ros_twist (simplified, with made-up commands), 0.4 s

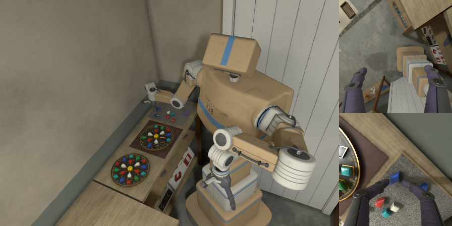R 150 -652 802, 0 1 -100, -36 -93 -1, 27, tips 0 -22 146, 0 22 147. L 313 264 1110, 0 0 -100, 0 -100 0, 126, tips 0 75 146, 0 -74 147. Base. Camera 662 647 2001, -33 -68 -66, -84 52 -12

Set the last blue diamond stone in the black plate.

right_twist: {linear: {x: 0.004, y: 0.003, z: -0.033}, angular: {x: -0.02, y: 0.02, z: 0.02}}
right_gripper: {position: 0.025}
right_thumb: {thumb_x: 0.000, thumb_y: 0.006, thumb_z: 0.000}
right_index: {index_x: 0.000, index_y: -0.005, index_z: 0.000}
left_twist: {linear: {x: 0.000, y: 0.000, z: 0.000}, angular: {x: 0.00, y: 0.00, z: 0.00}}
left_gripper: {position: 0.126}
left_thumb: {thumb_x: 0.000, thumb_y: 0.000, thumb_z: 0.000}
left_index: {index_x: 0.000, index_y: 0.000, index_z: 0.000}
cmd_vel: {linear: {x: 0.000, y: 0.000}, angular: {z: 0.000}}
